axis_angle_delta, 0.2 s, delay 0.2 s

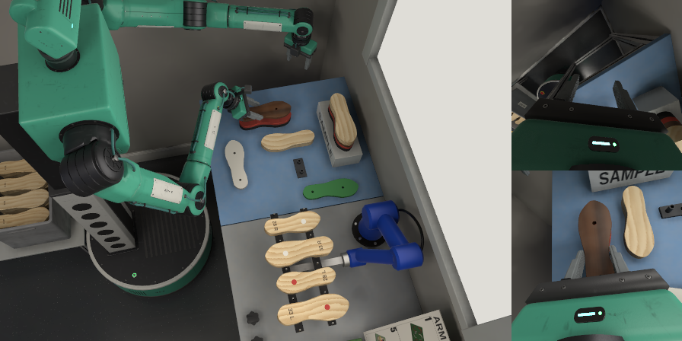R 550 111 78, 69 -2 -72, -1 -100 1, 48. L 744 276 101, 0 -1 -100, 70 -71 1, 66. Camera 345 -787 1547, 9 41 -91, 98 -22 0

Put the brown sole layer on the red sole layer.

right position: 0.0 0.0 -0.2; rotation: 0.64 -0.18 0.74 0.2; gripper: 3.8
left position: 0.0 -0.1 0.0; rotation: 0.99 0.13 -0.09 0.1
